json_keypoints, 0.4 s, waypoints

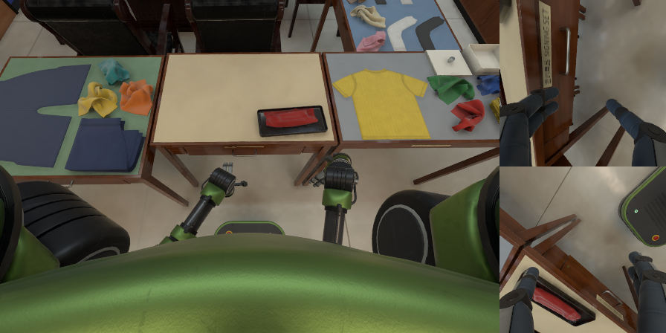R 372 -300 883, 26 0 -97, -75 64 -20, 126, tips 0 -75 146, 12 74 147, -12 74 146. L 391 95 755, 67 0 -74, -74 -1 -67, 69, tips 0 43 146, 12 -43 147, -12 -43 147. Base. Head 0 69. Camera 87 0 1638, 36 0 -93, 0 -100 0
{"right": {"points": [341.0, -300.6, 998.8, 426.1, -346.9, 897.1, 317.2, -253.8, 868.5], "thumb": [0.0, -74.8, 145.7], "index": [11.5, 74.2, 146.7], "middle": [-11.5, 74.2, 146.2]}, "left": {"points": [311.1, 94.7, 844.6, 358.0, 95.0, 725.5, 424.5, 95.5, 785.1], "thumb": [0.0, 43.5, 145.8], "index": [11.5, -42.7, 146.9], "middle": [-11.5, -43.0, 146.9]}, "base": [0.0, 0.0, 0.000], "head": [0.000, 1.198]}

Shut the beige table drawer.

{"right": {"points": [341.1, -300.8, 998.5, 425.8, -347.4, 896.5, 317.3, -253.6, 868.4], "thumb": [0.0, -74.5, 145.6], "index": [11.5, 73.9, 146.2], "middle": [-11.5, 73.5, 146.2]}, "left": {"points": [293.5, 121.6, 879.5, 329.9, 122.1, 752.7, 413.2, 122.2, 824.0], "thumb": [0.0, 56.5, 145.8], "index": [11.5, -55.7, 146.9], "middle": [-11.5, -55.1, 146.9]}, "base": [0.7, 0.4, 0.000], "head": [0.006, 1.198]}
